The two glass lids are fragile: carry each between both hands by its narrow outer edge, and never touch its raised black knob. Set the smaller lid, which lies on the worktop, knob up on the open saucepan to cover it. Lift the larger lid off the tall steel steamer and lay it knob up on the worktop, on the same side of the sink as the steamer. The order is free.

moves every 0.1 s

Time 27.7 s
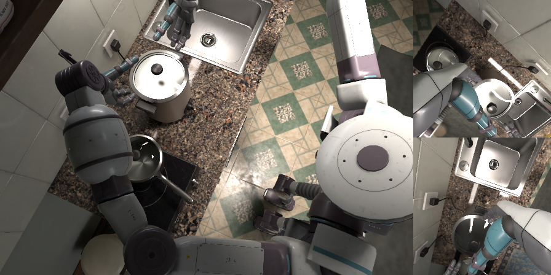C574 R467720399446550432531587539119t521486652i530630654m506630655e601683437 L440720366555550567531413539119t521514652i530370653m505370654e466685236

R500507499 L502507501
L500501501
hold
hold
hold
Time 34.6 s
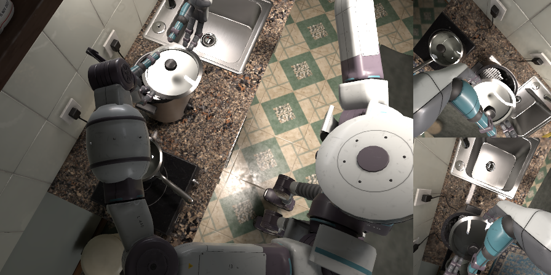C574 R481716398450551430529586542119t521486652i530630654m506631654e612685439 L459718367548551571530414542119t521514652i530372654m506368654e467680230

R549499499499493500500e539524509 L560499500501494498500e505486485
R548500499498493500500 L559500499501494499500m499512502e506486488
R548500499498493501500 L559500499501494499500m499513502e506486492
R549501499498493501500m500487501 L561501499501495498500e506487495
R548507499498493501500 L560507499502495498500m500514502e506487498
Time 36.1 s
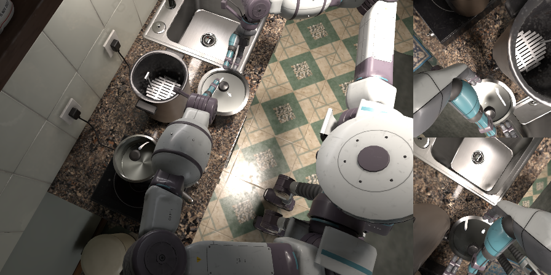C574 R522762399464552422522586547119t521486652i530630654m505632654e650715442 L506764365537551578522414547119t521514652i530372654m506369654e471670233

R499546496m501483502 L502544502e505494524
R499537496 L502536502e505494522
R499530496 L502530502m500517502e504496520
R500524496m500483502 L502523503e503498516
R499518496 L501517503e502499512
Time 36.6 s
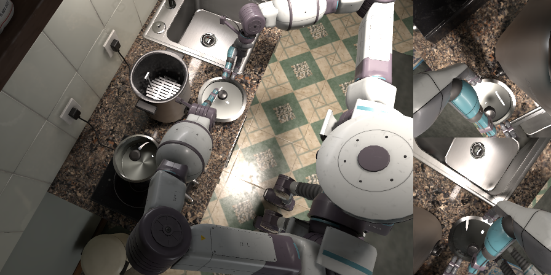C574 R522779399464552422522586547119t521486652i530630654m506631654e650717442 L506781365536552577521414547119t521514652i530372654m506369654e474667243

R499513496 L501512503m501517501e502499510
R498509496m501483501 L502509503
R499507496 L503507503m500517501
R499504496 L502504503
hold
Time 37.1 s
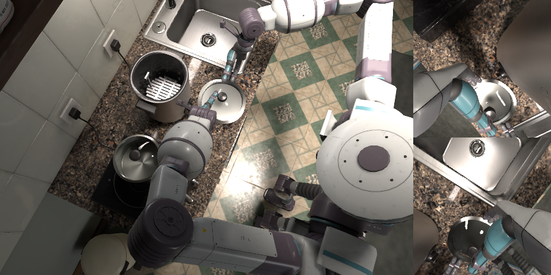C574 R522785399464552423522585547119t521486652i530630654m506629654e649718442 L505786365536552577522415547119t521514652i530372654m506371654e474667247

Rm500485502
R498500496 L502500504m500515502
Rm499485502
Lm500514502
R499499498 L501500502
R501499502m500485501 L500500498m500513501
R503499505m500486501 L498500494
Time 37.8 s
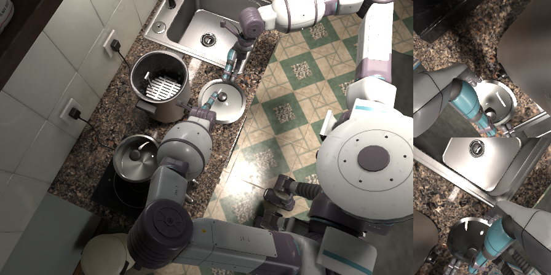C574 R522785400464552422522586547119t521486652i530630654m506624656e650718442 L505786364536552577522415547119t521514652i530372654m506375656e474667246

R504499508m500489501 L496499491m500510501
R504493508m500494500 L497493491m500507500
R504484506m500499500 L498483493m499503500e502492484
R505470503m500507499 L501470494m499498500
R509459501m500512499 L504459493m500493499
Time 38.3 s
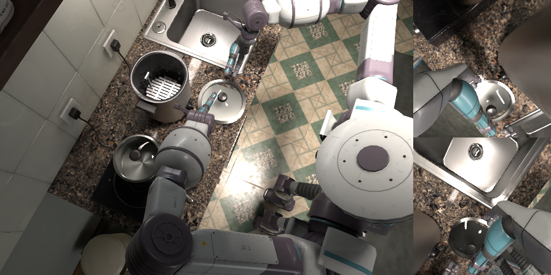C574 R524777403463550422521587545119t521486652i530630654m506621656e654719441 L504778361536550579520413546117t522514652i530372654m505380656e475665239

R514452500m500511499 L509453489m500490499
R519451498 L514451486m501491499e513477472
R521456497 L516457486m500495499
R520465497 L517465488
R517475497 L514476490
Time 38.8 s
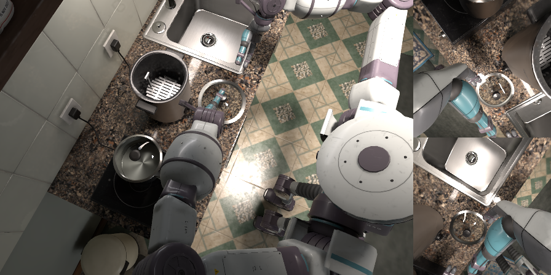C574 R533757402463550422521586546119t521486652i530630654m505630655e662719438 L510758354536550579521413546119t522514652i530372654m506370654e480654226

R512483497 L510483493
R507490498 L506490495
R503496499 L503495498
R501499500
hold
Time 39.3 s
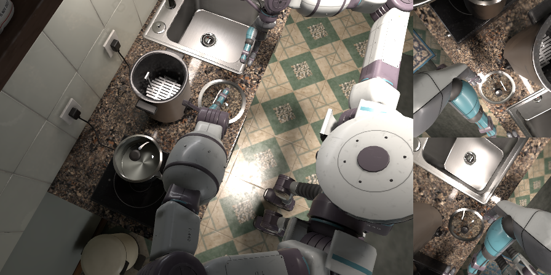C574 R537752401463550422521586546119t521486652i530630654m505630655e664720437 L513753352536550579521413546119t522514652i530372654m506370654e482652222

R500500500
L500500500
hold
hold
hold
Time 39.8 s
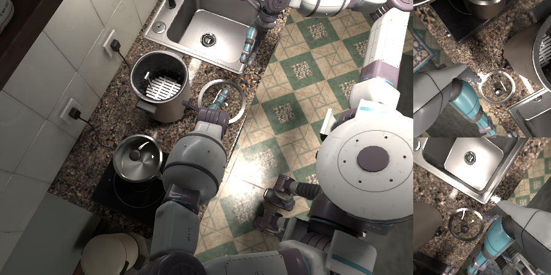C574 R537752401463550422521587545119t521486652i530630654m505630655e664720437 L513753352536550579521413546119t522514652i530372654m506370654e482652222

hold
hold
hold
hold
hold
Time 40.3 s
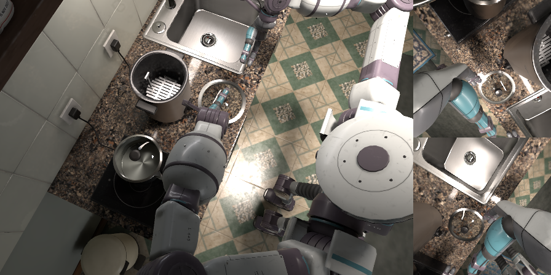C574 R537752401463550422521587545119t521486652i530630654m505630655e664720437 L513753352536550579521413546119t522514652i530372654m506370654e482652222

done
